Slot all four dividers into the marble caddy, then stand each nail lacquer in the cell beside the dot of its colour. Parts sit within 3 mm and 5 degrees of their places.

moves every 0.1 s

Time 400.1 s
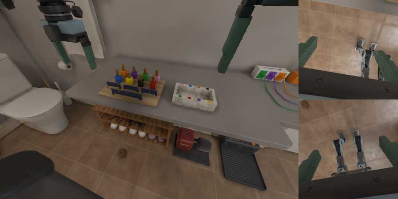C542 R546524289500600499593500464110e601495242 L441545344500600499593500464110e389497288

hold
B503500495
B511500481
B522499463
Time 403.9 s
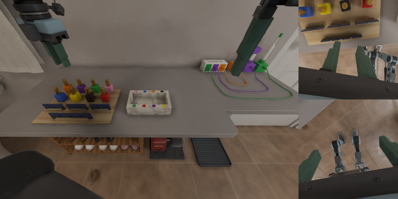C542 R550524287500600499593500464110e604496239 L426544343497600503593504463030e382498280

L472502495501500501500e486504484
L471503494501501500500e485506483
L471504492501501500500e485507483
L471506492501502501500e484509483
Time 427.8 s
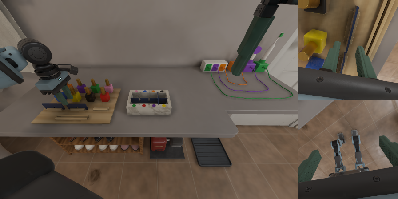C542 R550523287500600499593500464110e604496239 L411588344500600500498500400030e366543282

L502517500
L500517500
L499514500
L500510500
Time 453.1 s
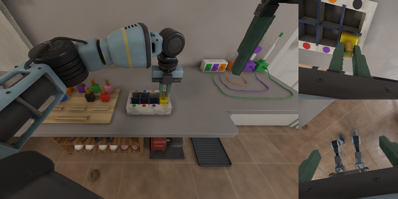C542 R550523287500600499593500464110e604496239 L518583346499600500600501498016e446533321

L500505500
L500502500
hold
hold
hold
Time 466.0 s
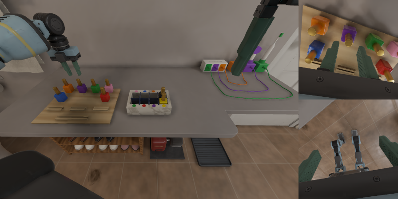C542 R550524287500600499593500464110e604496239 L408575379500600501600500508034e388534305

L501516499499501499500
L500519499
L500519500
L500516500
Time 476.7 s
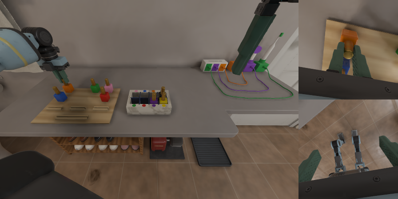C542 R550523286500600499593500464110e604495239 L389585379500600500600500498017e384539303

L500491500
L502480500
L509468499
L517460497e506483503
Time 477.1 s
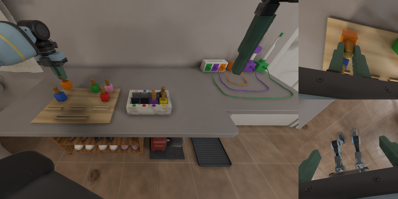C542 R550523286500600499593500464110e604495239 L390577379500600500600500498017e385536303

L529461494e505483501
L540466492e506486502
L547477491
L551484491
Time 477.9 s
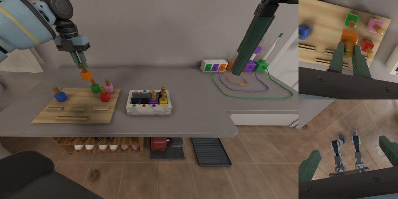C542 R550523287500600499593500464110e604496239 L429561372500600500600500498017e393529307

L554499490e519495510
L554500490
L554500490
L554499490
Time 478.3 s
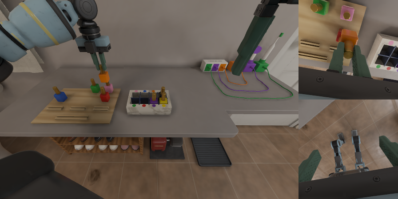C542 R550523287500600499593500464110e604496239 L452561367500600500600500498017e402528312

L554500490e530494511
L554500490
L554500490
L554501491
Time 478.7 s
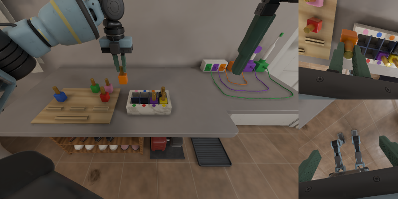C542 R550523286500600499593500464110e604495239 L475561363500600500600500498017e416526317

L554503491
L553505490501500500500e539495505
L550509491
L545512492
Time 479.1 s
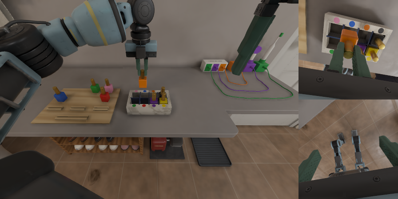C542 R550523287500600499593500464110e604496239 L498564359499600500600501498017e433525320

L532516494
L519516497
L508513499
L502508499
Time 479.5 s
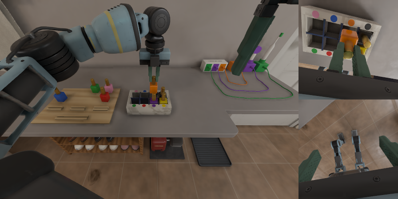C542 R550523287500600499593500464110e604496239 L507570357500600500600500498017e440528320

L501504500
L500501500
hold
hold
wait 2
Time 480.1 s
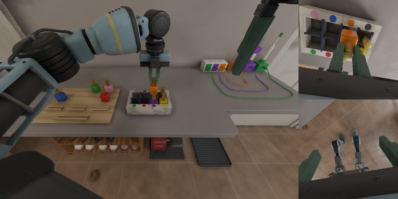C542 R550523287500600499593500464110e604496239 L508571357500600500600500498017e440529320

L500503500500500499500
L500507500
L500512500
L500514500
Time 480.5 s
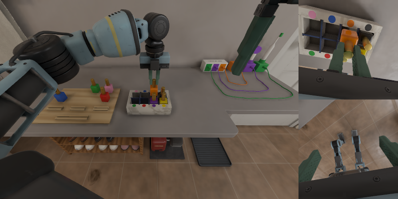C542 R550523287500600499593500464110e604496239 L508574356501600500600499498017e439530321

L500517501
L500518501
L500517500
L500513499e499504501
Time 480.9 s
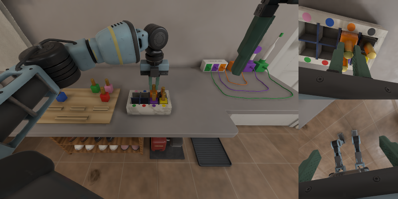C542 R550523287500600499593500464110e604496239 L508581357501600500600499498017e439534321

L500508500e499499500
L500504500
L500502500
hold
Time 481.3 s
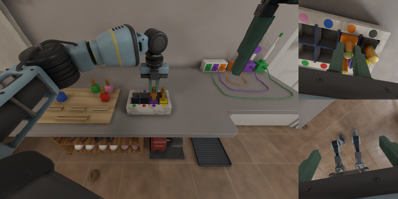C542 R550523287500600499593500464110e604496239 L508584357501600500600499498017e438534321

L500500500
hold
L500500500500500500510
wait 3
L500499500
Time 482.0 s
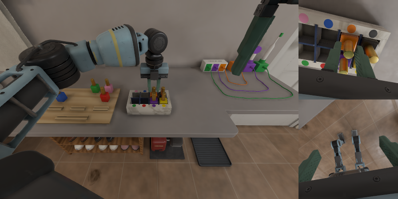C542 R550523287500600499593500464110e604496239 L508584357501600500600499498027e438534321

L500491500
L499482500
L496472500500501500500
L490469500
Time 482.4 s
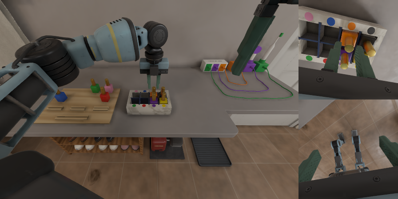C542 R550523287500600499593500464110e604496239 L507577357501600500600499497027e438531321

L476476501500501500500
L462488502500502500507
L451496503e457500496
L448499503500502500500e454501493
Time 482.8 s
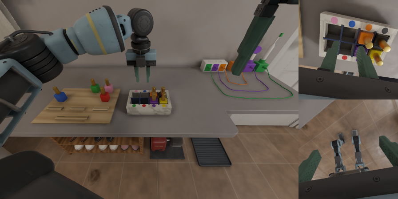C542 R550523287500600499593500464110e604496239 L493570358501600501600499496034e426529320

L446500502499503500500e455503491
L446501502499502501500e458503489
L445501503500502501500
L446502503500502500500
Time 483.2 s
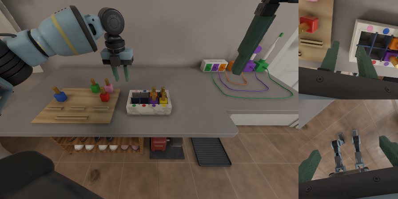C542 R550523286500600499593500464110e604495239 L469570359500600500600500492034e407530315

L449504503500502500500
L454505503500502501500
L464506502
L475506501500501500500
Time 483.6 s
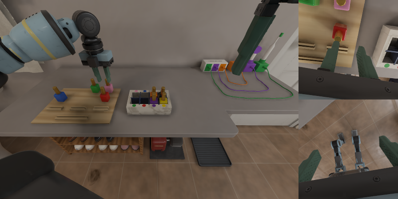C542 R550523286500600499593500464110e604496239 L451572360500600501599500489034e394534309

L486505501
L493505501
hold
hold
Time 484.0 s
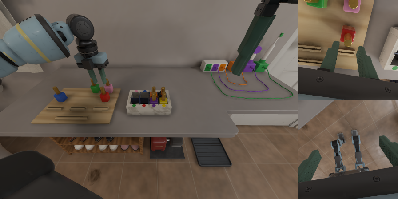C542 R550523286500600499593500464110e604495239 L446574360500600500599500489034e391535307

hold
L500505499e499498499
L500510498499499501500
L499516499
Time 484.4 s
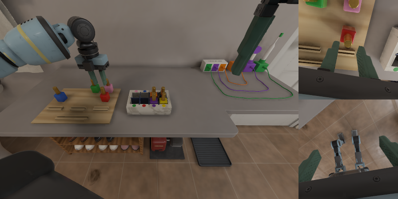C542 R550523287500600499593500464110e604496239 L446576360500600500599500489034e391535307

L500519500
L500519500
L500516500
L499511500
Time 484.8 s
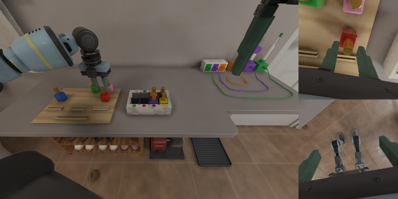C542 R550523287500600499593500464110e604496239 L446583360499600499599500490034e390538307

L500506500
L500503500
hold
hold
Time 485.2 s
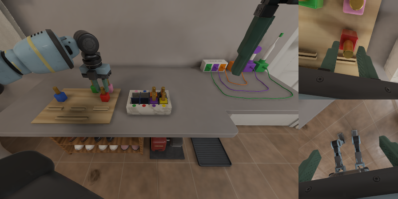C542 R550523287500600499593500464110e604496239 L446585360500600500599500490034e390538307

L500500500500500500466
hold
hold
hold
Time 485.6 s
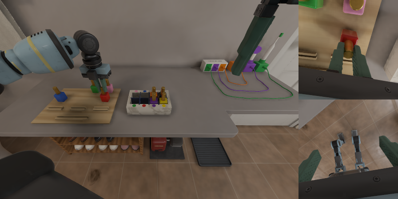C542 R550523287500600499593500464110e604496239 L446585360500600500599500490017e390538307

L500495500
L501488499
L507478498500499500500
L517470495
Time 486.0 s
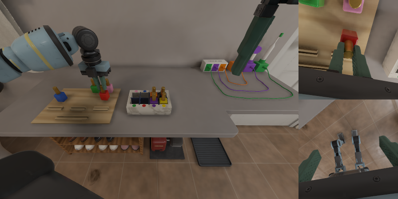C542 R550523287500600499593500464110e604496239 L447581359500600499600500490016e391537307

Re500500500 L529469492500498500500e517484509
L540476489500498500500e524485512
L546483488500498500500e526488512
L549490487500498500500
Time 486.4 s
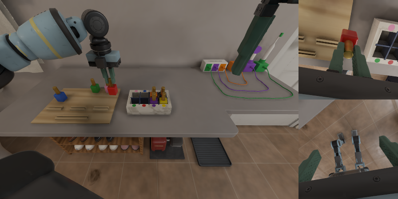C542 R550523287500600499593500464110e604496239 L462570355499600500600501493016e400531312

L549494487501498499500
L550498486500498499500
L548499487500498500500e534494510
L545501488500498500500e533493508
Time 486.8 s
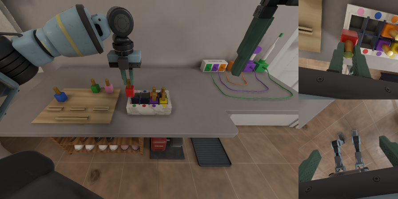C542 R550524287500600499593500464110e604496239 L481569350500600500600500496016e414529317

L537502490
L526503493
L516504496500499500500
L509504498
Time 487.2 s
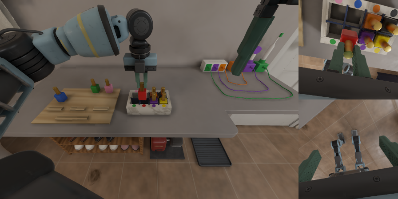C542 R550523287500600499593500464110e604496239 L495570346500600500600500498016e424528319

L504504499
hold
hold
hold
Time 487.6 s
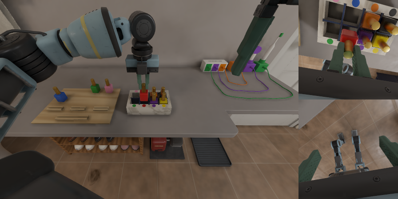C542 R550523287500600499593500464110e604496239 L496571346500600500600500498016e425529319

L500503500500500499500
L500507500
L500511501
L500514501
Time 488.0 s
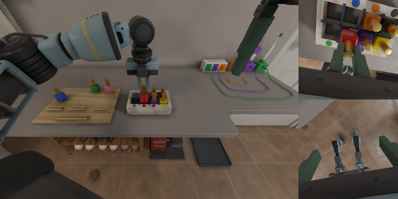C542 R550523287500600499593500464110e604496239 L496574346501600500600499498016e424530320

L500517500
L500518500
L500516500
L500513500
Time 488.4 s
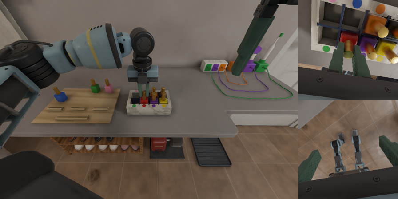C542 R550523287500600499593500464110e604496239 L496582346501600500600499498016e423534320

L500508500
L500504500
L500502500
hold
hold
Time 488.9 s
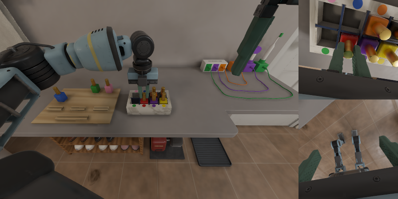C542 R550523287500600499593500464110e604496239 L496584346501600500600499498016e423535320

L500501500500500500510
hold
hold
hold
L500495500
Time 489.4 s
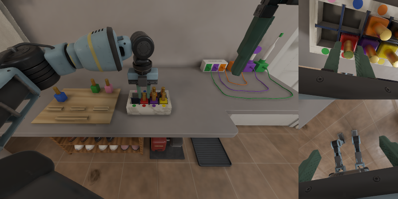C542 R550523287500600499593500464110e604496239 L496584346501600500600499498026e423535320

L500487500
Re500500500 L498477500e500486498
L494469500
L483472502
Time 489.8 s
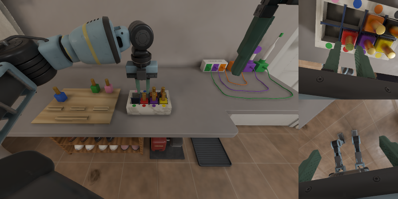C542 R550523287500600499593500464110e604496239 L495575346501600500600499498026e423531320

L468482504500501500500
L456493506499501500507
L449498507499501500500
L446500507500502500500e458504485
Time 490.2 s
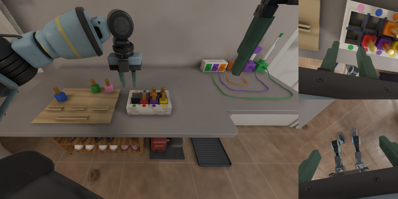C542 R550523287500600499593500464110e604496239 L478570348501600500600499497033e409531316

L446500507e460502483
L447500507e463503482
L447500506500501501500
L446500507
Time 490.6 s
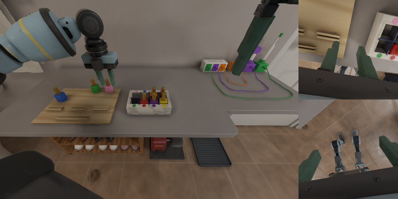C542 R550523287500600499593500464110e604496239 L455570351501600500600499495033e393532308

L446501507500501501500
L446500507500501500500
L446500507500502500500
L446501507
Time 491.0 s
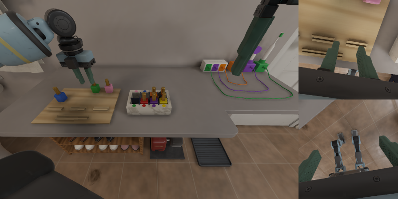C542 R550523287500600499593500464110e604496239 L432570355501600500600499493033e381536300

L446501507e481503481
L446501507500501501500e483502482
L447501507e486502484
L448502507500501500500
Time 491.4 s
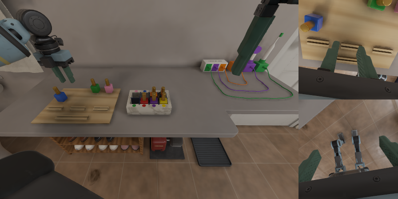C542 R550523287500600499593500464110e604496239 L409570358500600500600500491033e374537292

L450504506500501500500
L458505505
L470506504
L481506503
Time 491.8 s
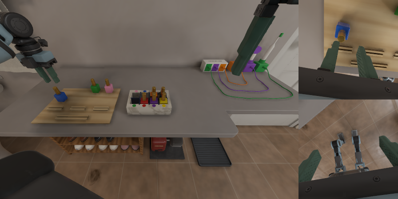C542 R550523287500600499593500464110e604496239 L391572360501600500600499490033e371538288

L490506502501501501500
L496504501
L499502500
hold
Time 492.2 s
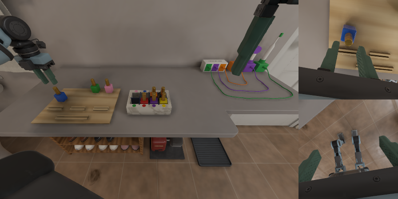C542 R550523287500600499593500464110e604496239 L389574361500600501599500489033e370539288

hold
L500505500499499500500
L500510500
L500516501
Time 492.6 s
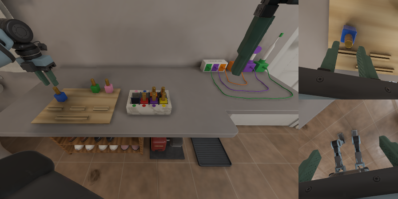C542 R550523287500600499593500464110e604496239 L389577361500600500600500490033e370539288

L500519501
L500518500
L500516500
L500511500
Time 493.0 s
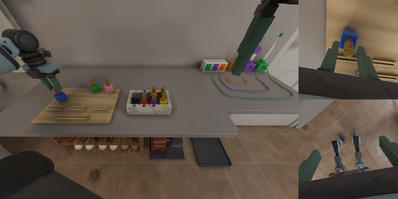C542 R550523287500600499593500464110e604496239 L389584361500600500600500490033e369541287

L500506500
L500502500
hold
L500500500500500500466
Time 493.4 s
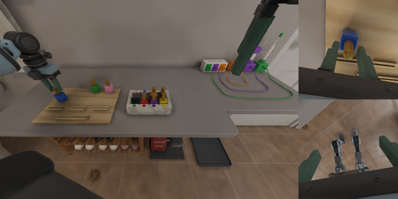C542 R550523287500600499593500464110e604496239 L389585361500600500600500490032e369541287

hold
hold
hold
L500498500
L501491500
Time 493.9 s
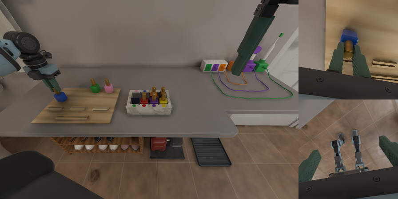C542 R550523287500600499593500464110e604496239 L389585361500600500600500490017e369541287

L504481500
L516472499
L529468499500499500500
L542472499e512489513
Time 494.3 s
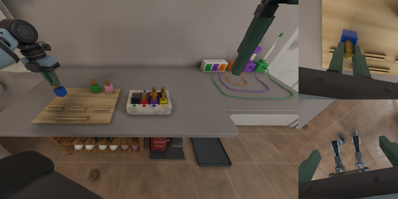C542 R550523287500600499593500464110e604496239 L395575360500600500600500491017e371539289

L550480499500499500500e514489515
L554488498e516490517
L555494498499499500500
L556496499500498499500
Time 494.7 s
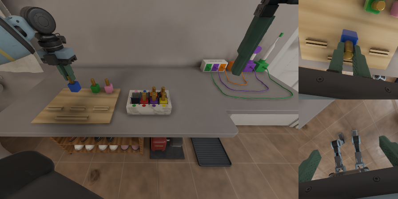C542 R550523287500600499593500464110e604496239 L417569360499600500600501492017e378535297

L557499498
L556500498
L556500498500499500500
L556499499e530493520
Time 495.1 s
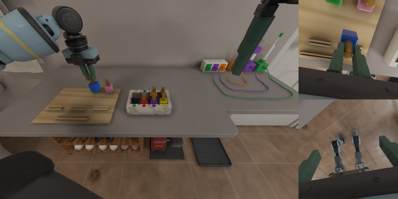C542 R550523287500600499593500464110e604496239 L441569359500600500600500494017e389534305

L556499499500499500500e534490520
L555499499500499500500
L556500498
L556500498500499499500
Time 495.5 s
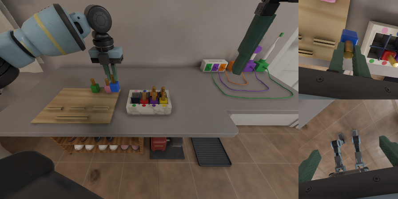C542 R550523286500600499593500464110e604495239 L465568358500600500600500495017e404530314

L555500498
L553501498501499500500e541493511
L549503499501498500500
L539502499
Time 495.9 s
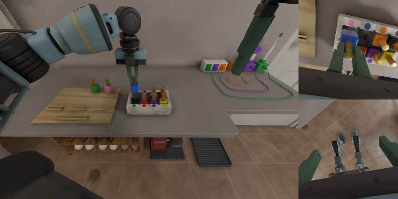C542 R550523287500600499593500464110e604496239 L488569357500600500600500498017e422529319

L527504499
L516503500
L509503500
L504502500
